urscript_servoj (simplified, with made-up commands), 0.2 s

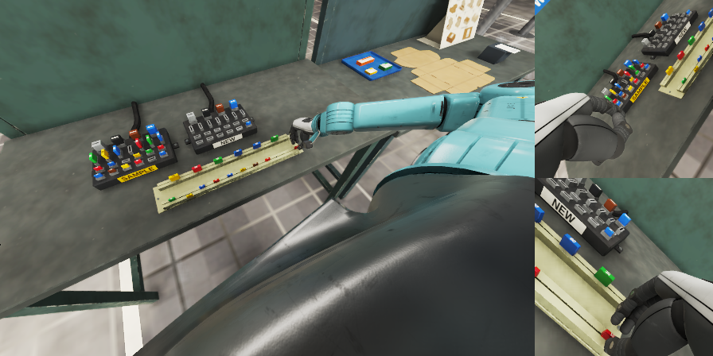R joints -16 81 -6 123 28 -47 66, 409 -410 45, 7 -1 -100, 99 -16 7, 15, tips 15 32 124, 24 62 125, 6 61 125. L joints 78 93 -61 139 85 -63 25, 365 303 238, 0 0 -100, -91 42 0, 0, tips 33 -78 95, 29 -110 121, 6 -40 64. Torso joints 346. Base. Camera 111 -42 528, 43 -33 -84, -61 -80 0
right: servoj([-0.2817, 1.4218, -0.1057, 2.1531, 0.4910, -0.8259, 1.1474])
right: rq_move(216)
right: set_thumb([0.015, 0.032, 0.124])
right: set_index([0.024, 0.062, 0.125])
right: set_middle([0.006, 0.061, 0.125])
left: servoj([1.3612, 1.6227, -1.0636, 2.4317, 1.4751, -1.0948, 0.4362])
left: rq_move(255)
left: set_thumb([0.033, -0.078, 0.095])
left: set_index([0.029, -0.110, 0.121])
left: set_middle([0.006, -0.040, 0.064])
set_torso([0.346])
set_base([0.000, 0.000, 0.0000])

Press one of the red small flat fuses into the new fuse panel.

right: servoj([-0.2322, 1.3767, -0.1490, 2.1409, 0.4820, -0.8398, 1.1107])
right: rq_move(237)
right: set_thumb([0.015, 0.037, 0.124])
right: set_index([0.024, 0.058, 0.125])
right: set_middle([0.006, 0.056, 0.125])
left: set_index([0.029, -0.109, 0.121])
left: set_middle([0.005, -0.040, 0.064])
